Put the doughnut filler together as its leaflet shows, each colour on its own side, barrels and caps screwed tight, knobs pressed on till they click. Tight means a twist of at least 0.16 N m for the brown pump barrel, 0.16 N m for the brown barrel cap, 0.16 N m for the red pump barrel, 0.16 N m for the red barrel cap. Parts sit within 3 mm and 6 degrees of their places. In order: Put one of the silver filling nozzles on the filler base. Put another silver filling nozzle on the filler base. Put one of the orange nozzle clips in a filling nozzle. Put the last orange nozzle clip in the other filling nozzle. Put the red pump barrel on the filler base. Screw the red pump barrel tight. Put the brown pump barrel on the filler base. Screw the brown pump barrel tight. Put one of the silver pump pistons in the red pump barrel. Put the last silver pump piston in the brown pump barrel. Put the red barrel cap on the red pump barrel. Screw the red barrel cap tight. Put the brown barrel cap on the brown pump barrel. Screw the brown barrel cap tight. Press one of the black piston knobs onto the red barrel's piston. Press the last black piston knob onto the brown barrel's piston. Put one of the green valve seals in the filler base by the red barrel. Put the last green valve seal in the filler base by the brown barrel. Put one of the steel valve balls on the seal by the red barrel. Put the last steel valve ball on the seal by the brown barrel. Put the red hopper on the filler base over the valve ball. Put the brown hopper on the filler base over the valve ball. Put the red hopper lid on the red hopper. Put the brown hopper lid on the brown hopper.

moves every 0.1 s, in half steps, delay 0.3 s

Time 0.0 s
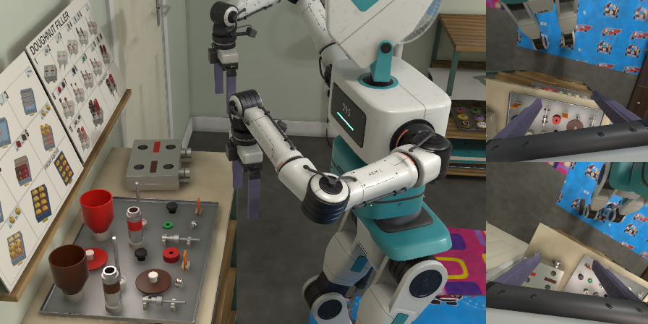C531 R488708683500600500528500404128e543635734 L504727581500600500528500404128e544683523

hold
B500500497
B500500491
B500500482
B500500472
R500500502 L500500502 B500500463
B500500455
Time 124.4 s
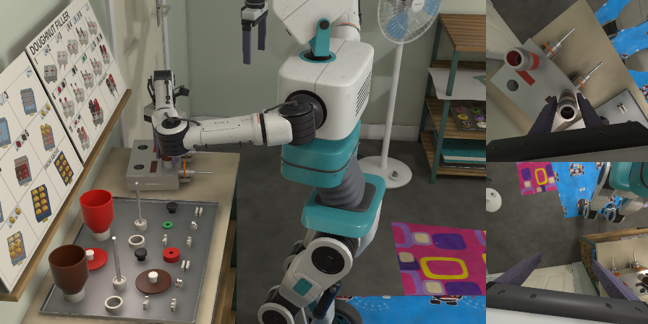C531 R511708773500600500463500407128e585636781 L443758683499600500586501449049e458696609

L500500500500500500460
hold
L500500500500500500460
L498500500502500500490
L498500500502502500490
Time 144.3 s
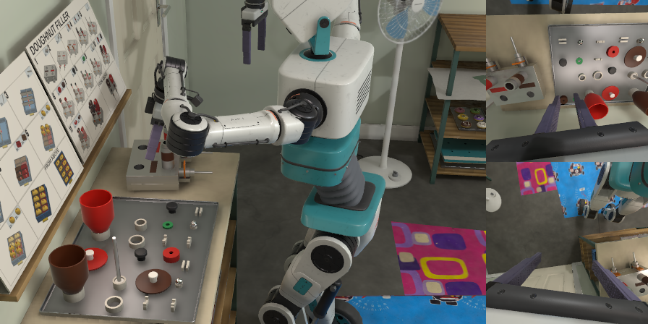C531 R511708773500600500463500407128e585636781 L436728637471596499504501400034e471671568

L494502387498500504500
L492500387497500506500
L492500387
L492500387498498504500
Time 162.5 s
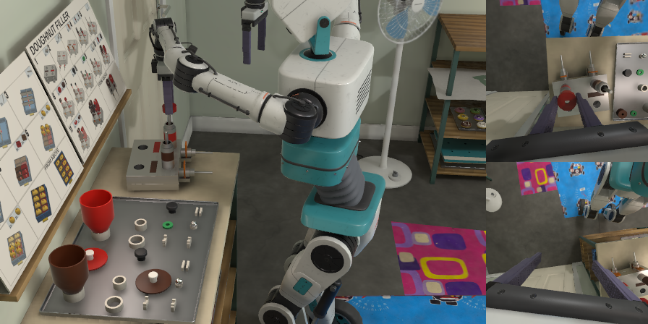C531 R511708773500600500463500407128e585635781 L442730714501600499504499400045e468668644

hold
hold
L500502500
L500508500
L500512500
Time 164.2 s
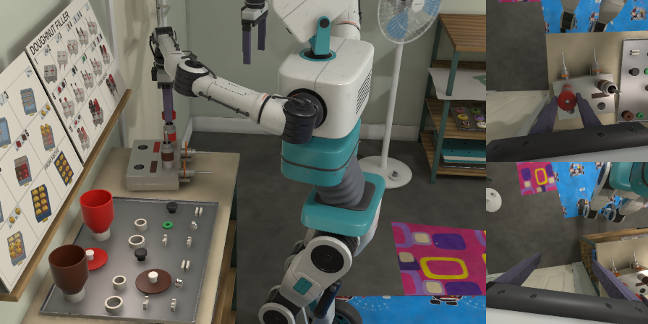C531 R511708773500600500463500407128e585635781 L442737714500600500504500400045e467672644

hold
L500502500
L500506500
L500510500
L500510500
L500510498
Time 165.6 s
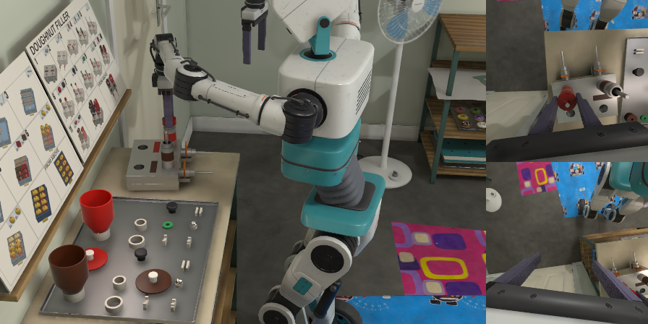C531 R511708773500600500463500407128e585635781 L442742714500600500504500400045e467675644

hold
hold
hold
hold
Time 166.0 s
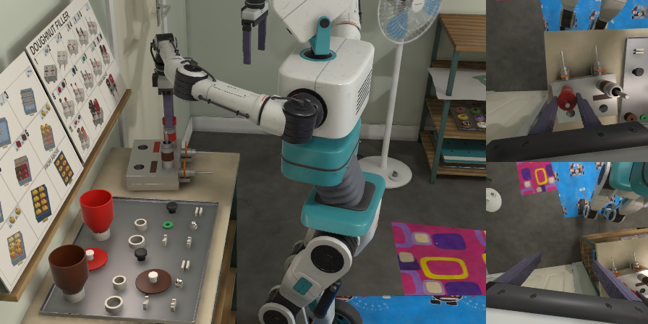C531 R511708773500600500463500407128e585635781 L442742714500600499504499400045e467675644

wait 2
L498502500
L496502500500500498500
hold
L500502502
L504502502
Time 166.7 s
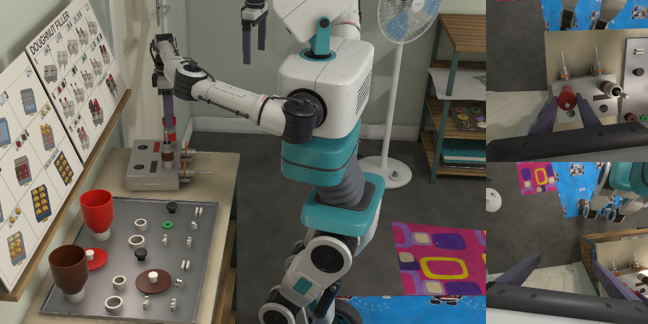C531 R511708773500600500463500407128e585635781 L442742714501600500504500400045e467675644

hold
L504502500
L506502501
L504502498
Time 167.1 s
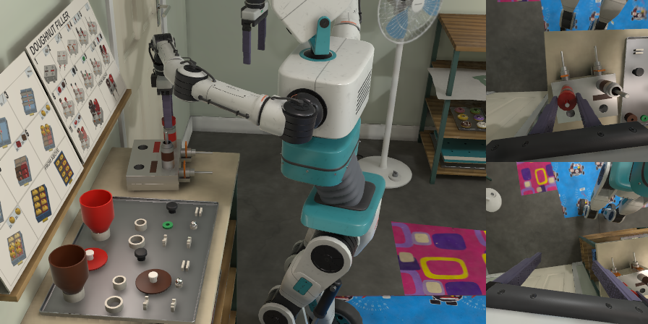C531 R511708773500600500463500407128e585635781 L442742714501600499504499400045e467675644

hold
L500500496
hold
L498500498
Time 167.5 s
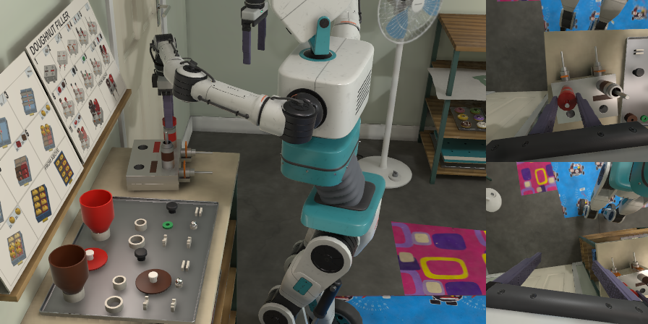C531 R511708773500600500463500407128e585635781 L442742714501600500504500400045e466675643

L496500498
L496500500
L498500502
L500502502
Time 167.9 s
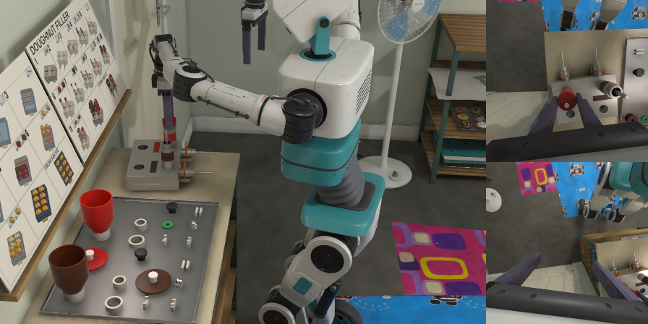C531 R511708773500600500463500407128e585635781 L442742714501600500504500400045e466675643

L502504500
L502508500
L500510500
L500508500
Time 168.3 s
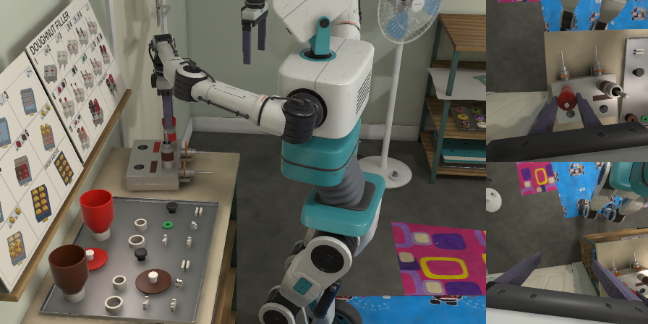C531 R511708773500600500463500407128e585635781 L442742714501600500504500400045e466675644

hold
hold
L500508500500544500500
L500508500500590500500
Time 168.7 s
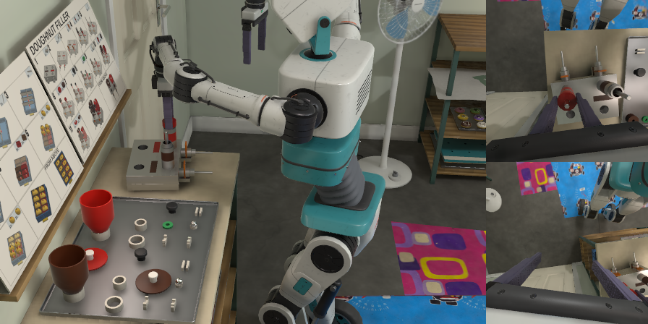C531 R511708773500600500463500407128e585635781 L442743714501600500504500400045e466676643

L500508500500606500500e500504500
L500508500502606498500
L500508500502606498500
L500508500502608498500e498502500
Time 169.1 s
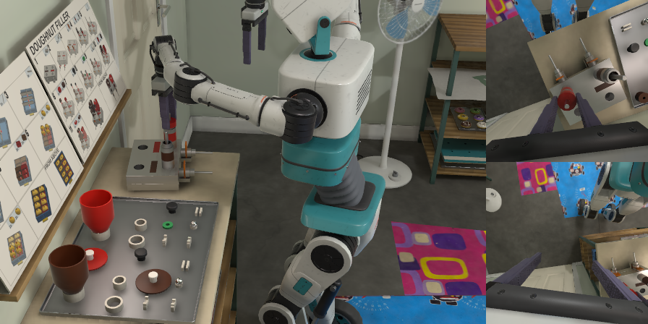C531 R511708773500600500463500407128e585635781 L442743714501600499452500412045e466676644

L500508502502608498500
L502508502502608498500
L502508502502606496500
L502508500502606496500
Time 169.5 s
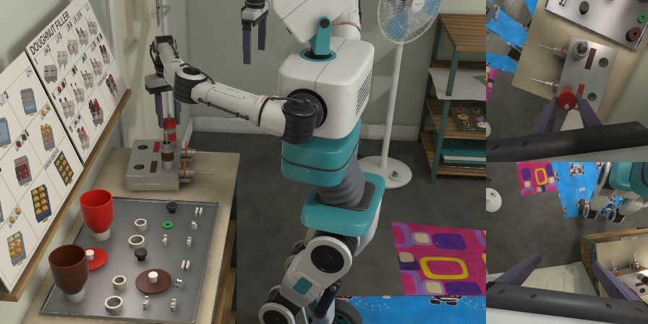C531 R511708773500600500463500407128e585635781 L442743714500600499403500475045e466677644

L502508500502608496500e498500500
L502508500500608496500
L502506500500608498500
L502506500500608498500
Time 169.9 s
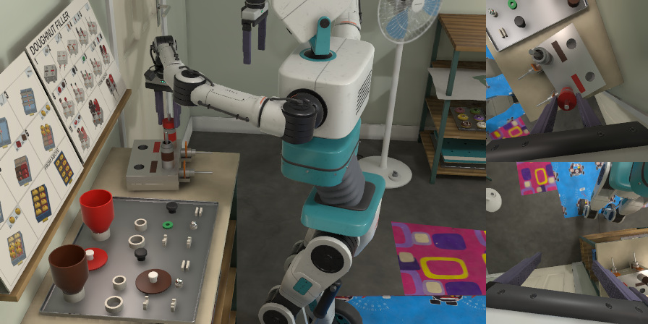C531 R511708773500600500463500407128e585635781 L442743714500600500410500544045e466678643

L502506500500606498500
L502506500500606498500e500504502
L502506500500608498500
L502506500500608498500
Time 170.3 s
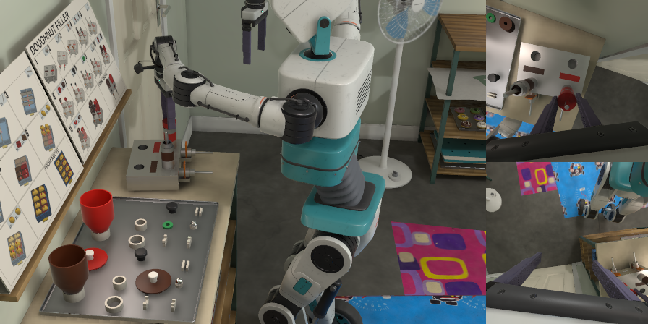C531 R511708773500600500463500407128e585635781 L442744714500600500481500598045e466679643

L502506500500606498500e500504504
L502506500500600498514
L502506500500562498511
L502506500498522498500
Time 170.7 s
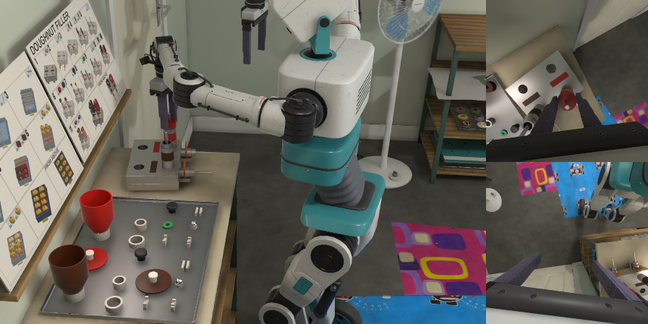C531 R511708773500600500463500407128e585635781 L442744714500600500550500586045e466679643

hold
L500500500500492498500
L500500498500456500500
L500500498500418500500e498492496
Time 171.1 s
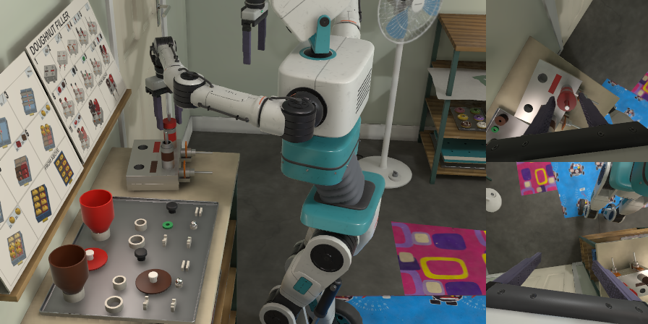C531 R511708773500600500463500407128e585635781 L442745714501600499579500562056e466680644

L502500500500402500500
L500498500498400502500
L500500500498398500500
L500502502500398500500e500496500
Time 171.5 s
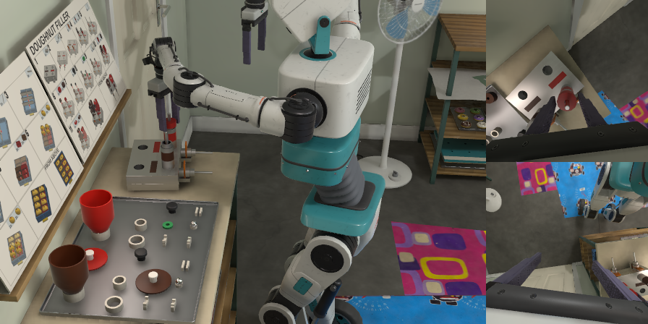C531 R511708773500600500463500407128e585635781 L442745714501600500546500589056e466679643

L500500500498398502500
L500498500498398502500
L500500500500400500500
L500502498500400500500e498496502
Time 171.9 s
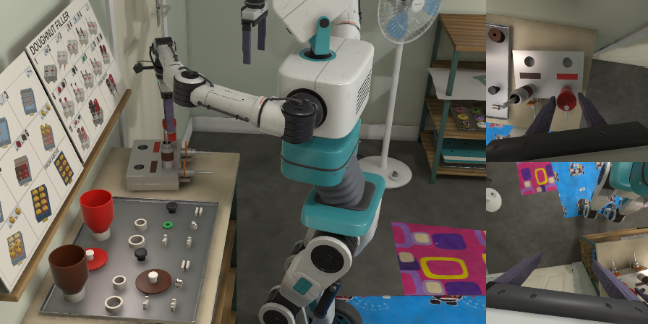C531 R511708773500600500463500407128e585635781 L442744714501600499460501592056e466678643

L500502500498398500500
L500498500498398500500
L500500500498400500500e502494498
L500500500500400500500
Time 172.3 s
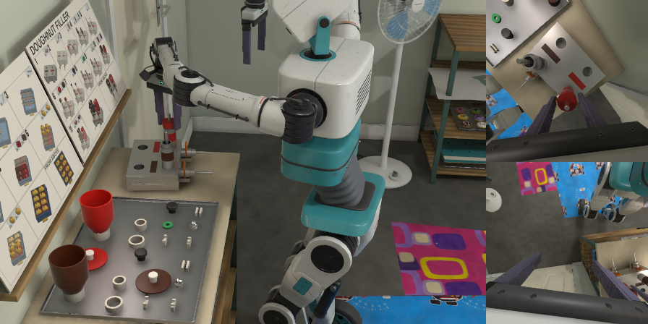C531 R511708773500600500463500407128e585635781 L442745714501600500407501537056e466678643

L500500500500398502500
L500500500498398500500
L500500500498400500500e504492502
L500500500498400500500
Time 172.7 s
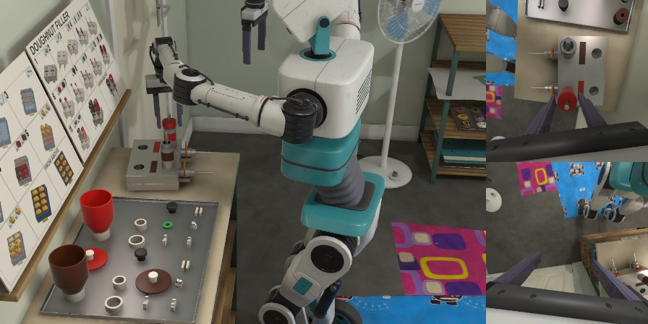C531 R511708773500600500463500407128e585635781 L442744714501600500405501470056e466677643

L500500500500398500500
L500500500500398500500
L500500500498398500500e502494502
L502500500498398500500
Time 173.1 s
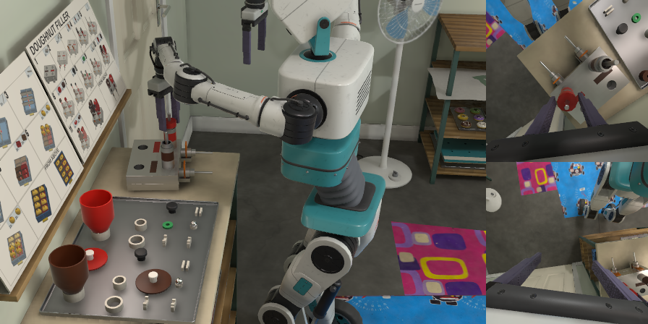C531 R511708773500600500463500407128e585636781 L442744714501600500463500407056e466677643

L500500500500400502500
L500500500500400502500
L500500500498398500500e504490502
L500500500498398500500
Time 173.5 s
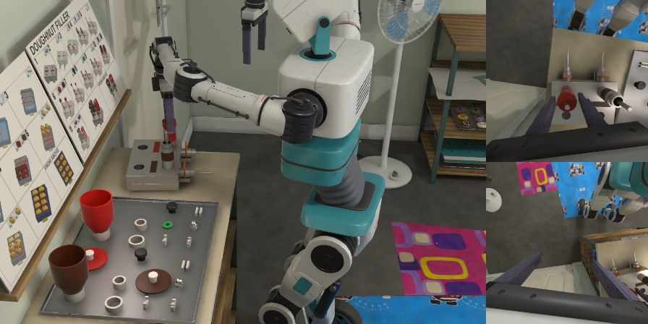C531 R511708773500600500463500407128e585635781 L442744714501600499530499405056e466676644

L500498502500400500500
L500500500500406500500
L500502498500442500500
hold
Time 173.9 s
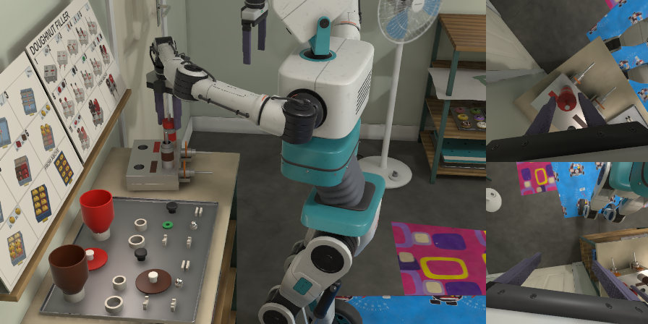C531 R511708773500600500463500407128e585635781 L442744714501600499593499463056e467675644

L500500500500498500500
L500500500500500500460
L500500500500500500460
L500500500500500500460
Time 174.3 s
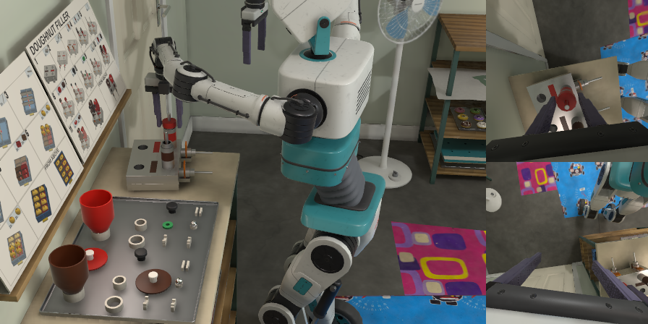C531 R511708773500600500463500407128e585635781 L442744714501600500599499488056e466675643

hold
L500500500500500500460
L502500500500500500490
L502500500500502500490
L502500500500502500490
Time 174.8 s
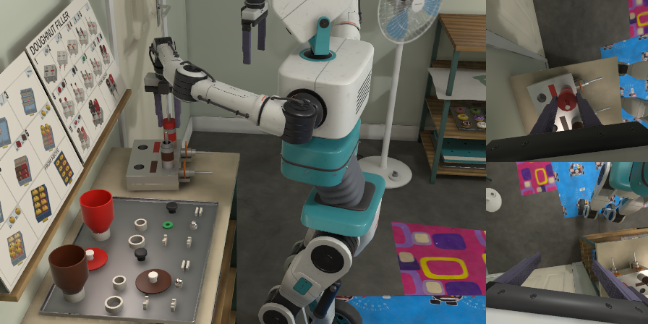C531 R511708773500600500463500407128e585635781 L442744714501600500599499488045e466675643

hold
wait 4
L502500500500544500500
L502500500500586500500e502498502
L502500500500600500500
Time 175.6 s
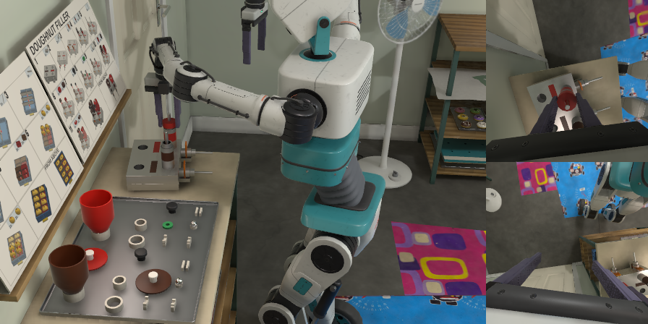C531 R511708773500600500463500407128e585635781 L442744714501600500599499488045e466675643

L502500500502602500500
L502500500502604498500
L502500500502604498500e498504500
L502500500502602498500
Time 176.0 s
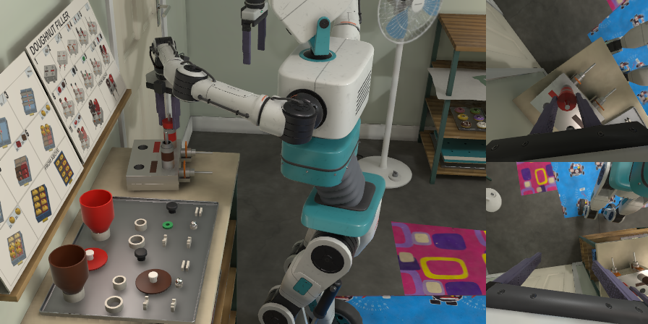C531 R511708773500600500463500407128e585636781 L442745714501600499580499440045e467675644

L502500500502602498500
L502500500502602500500e498500498
L502500500502604498500
L502500500502604498500
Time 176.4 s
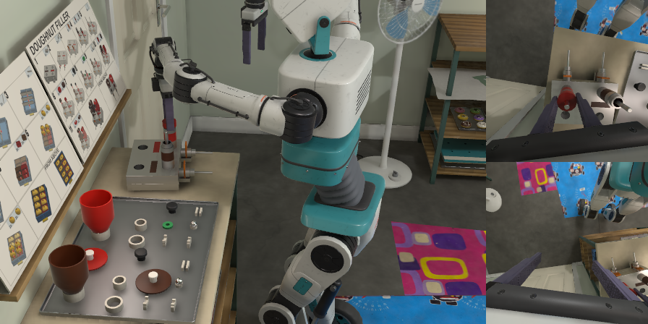C531 R511708773500600500463500407128e585635781 L442745714501600499505499400045e466677644

L502500500502602498500
L502500500502602498500e498500496
L502500500502602496500
L502500500502602496500
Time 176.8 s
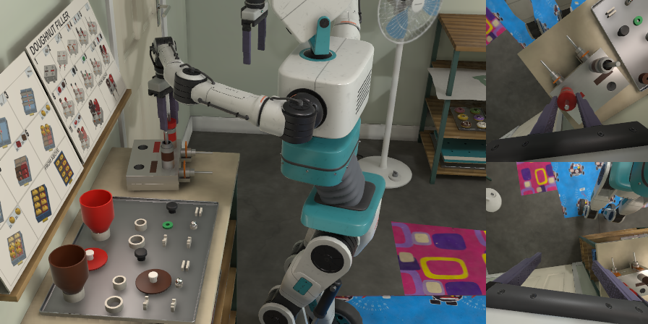C531 R511708773500600500463500407128e585635781 L442745714500600499433499426045e466678644

L502500500502602496500
L502500500502602496500e498500496
L502500500502602496500
L502500500500602496500
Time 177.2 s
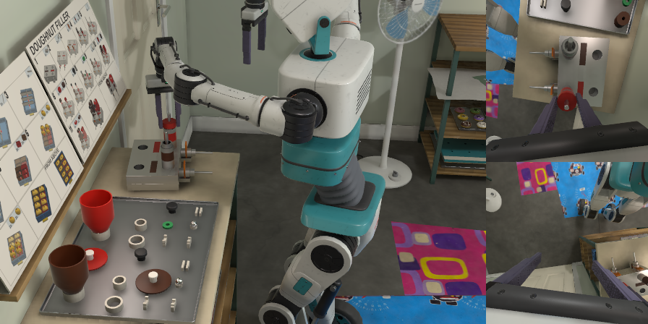C531 R511708773500600500463500407128e585635781 L442745714500600499401500486045e466678644

L502500500500602496500
L502500500500600496500e502498502
L502500500500600496500
L502500500498602498500
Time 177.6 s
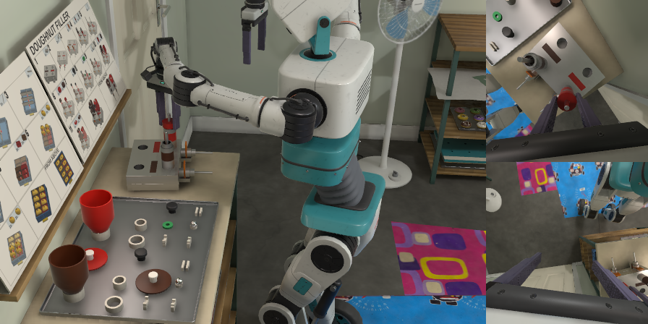C531 R511708773500600500463500407128e585635781 L442745714499600500427500568045e466679643

L500500500498602498500
L500500500500602498500e501498506
L500500500500602498500
L500500500500600500500
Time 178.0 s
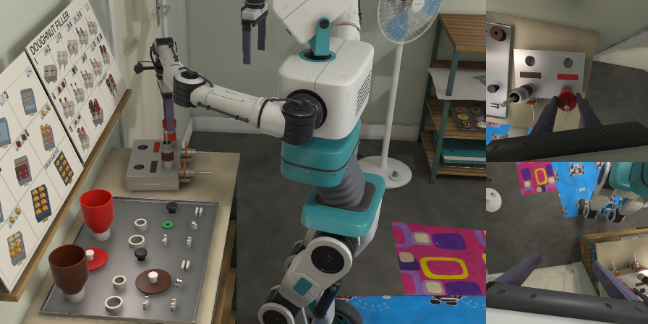C531 R511708773500600500463500407128e585636781 L442745714500600500486500599045e466679643

L500500500500594500514
L502500500500558498511
L502500500500520498500
hold
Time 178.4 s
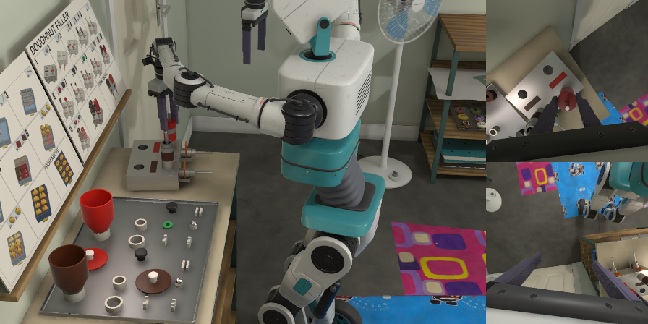C531 R511708773500600500463500407128e585636781 L442745714501600500567500574045e466680643

L500500500500492500500
L498500500500456502500
L498500500498418502500e502490500
L500500500498400500500
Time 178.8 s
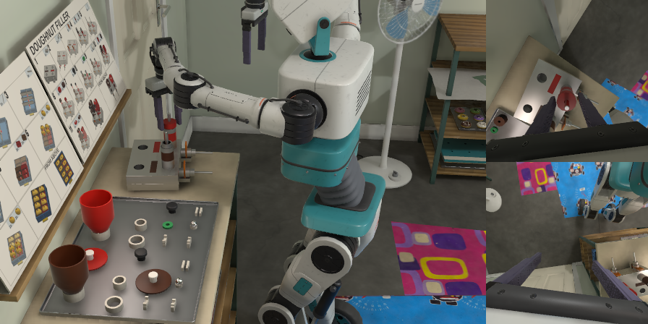C531 R511708773500600500463500407128e585636781 L442745714501600500578499562056e466680643

L500500500500398500500
L500502500500398500500
L500500500498398502500e502496502
L500498500498400502500
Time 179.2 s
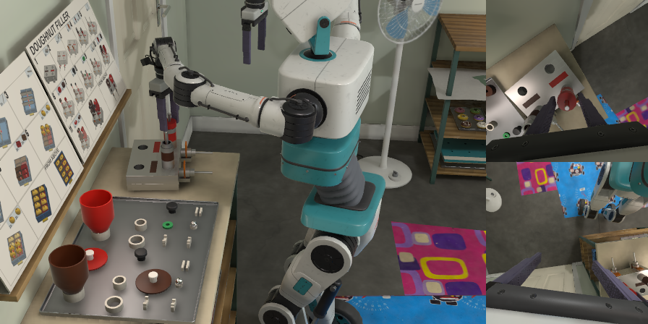C531 R511708773500600500463500407128e585635781 L442745714501600499527500596056e466679643

L500498500500400500500
L500500500500398500500e500494502
L500502498498398500500
L500500500498400500500
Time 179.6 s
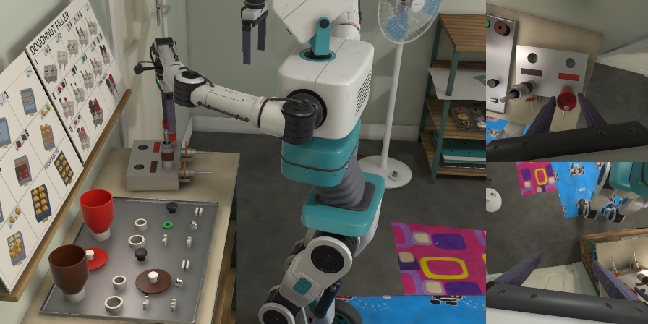C531 R511708773500600500463500407128e585636781 L442745714501600500452501588056e466679643

L500500500498400500500
L500500500498398500500e502492500
L500500500498398502500
L500498500500398502500
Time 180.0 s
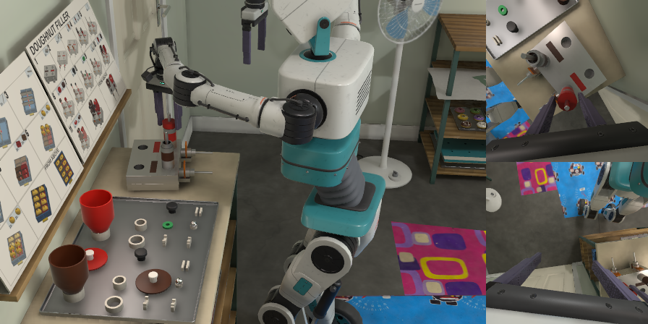C531 R511708773500600500463500407128e585636781 L442745714501600500407501537056e466679643

L502500500500400500500
L500500500500400500500
L500500500498398500500e502496500
L500500500498398500500
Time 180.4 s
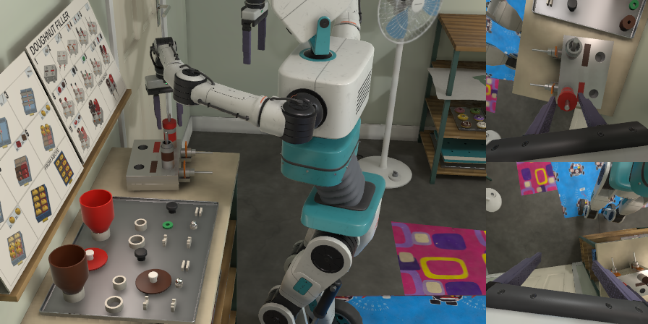C531 R511708773500600500463500407128e585635781 L442745714501600499408500460056e466678643

L500500500500398500500e500490500
L500502500500398500500
L500500500498400500500
L500500500498400500500
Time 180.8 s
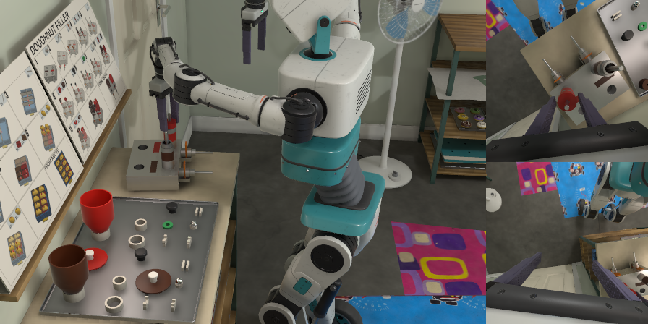C531 R511708773500600500463500407128e585635781 L442745714501600499463500407056e466677644

L500500500500398502500
L500500500500398502500e500488500
L500498500500400500500
L500498500500400500500
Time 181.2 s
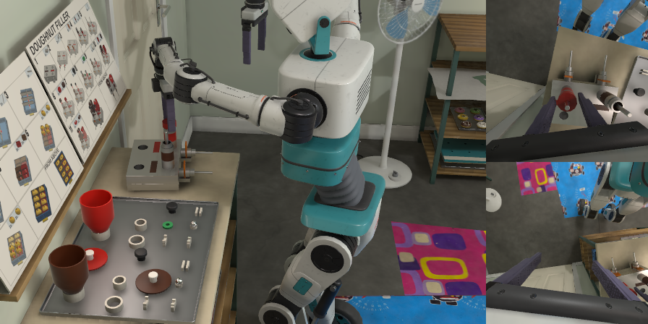C531 R511708773500600500463500407128e585635781 L442745714501600499540499408056e466677644

L500500500498406500500
L500502500498442500500
L500500500500480500500
L500500500
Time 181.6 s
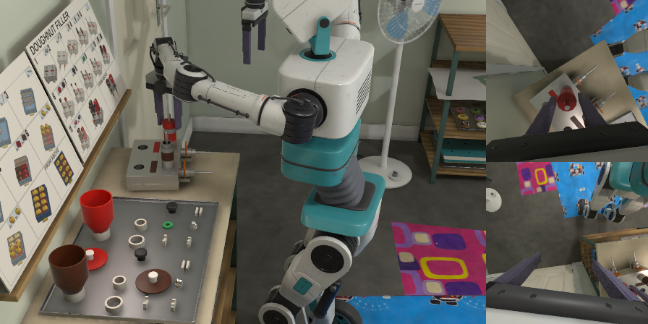C531 R511708773500600500463500407128e585635781 L442745714501600500593499463056e466675643

L500500500500502500460
L500500500500502500460
L500500500500500500460
hold
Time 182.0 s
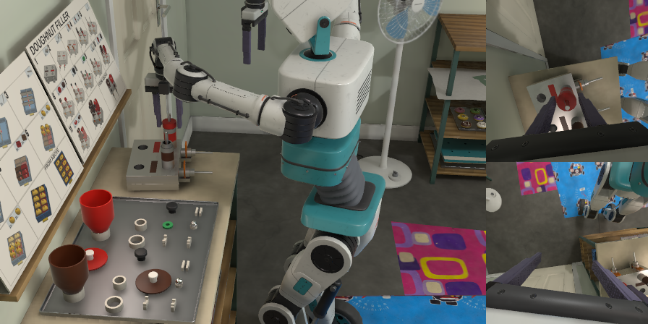C531 R511708773500600500463500407128e585635781 L442745714501600499599499489056e467675644

L500500500500500500460
L502500500500500500490
L502500500500500500490
L502500500500500500490
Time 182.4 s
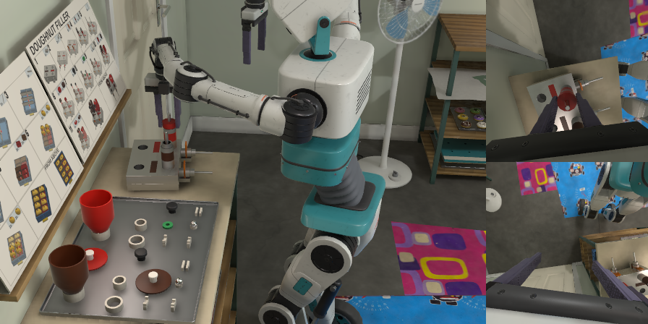C531 R511708773500600500463500407128e585635781 L442745714501600499599499489045e467675644

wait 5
L502500500500544500500
L502500500502588500500e498498498
L502500500502602498500
L502500500502602498500
L502500500502602500500
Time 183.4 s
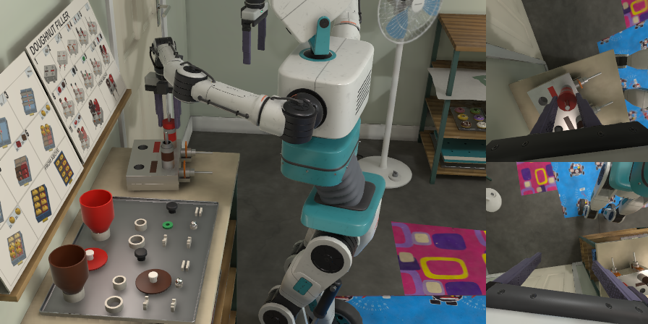C531 R511708773500600500463500407128e585635781 L442745714501600499594499466045e466675644

L502500500502602498500e498504500
L502500500502602498500
L502500500502602498500
L502500500502602498500e500498502
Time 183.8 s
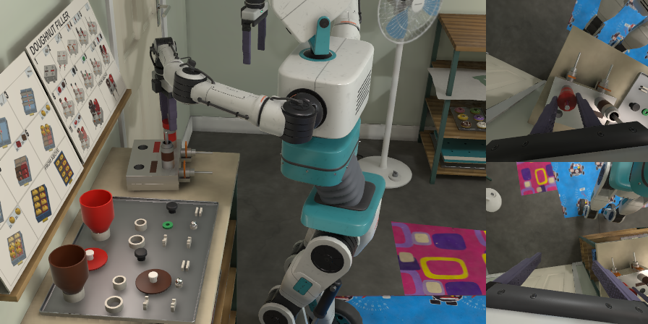C531 R511708773500600500463500407128e585635781 L442745714501600499533499406045e466676643

L502500500502602498500
L502500500502600498500
L502500500502600498500
L502500500502602498500
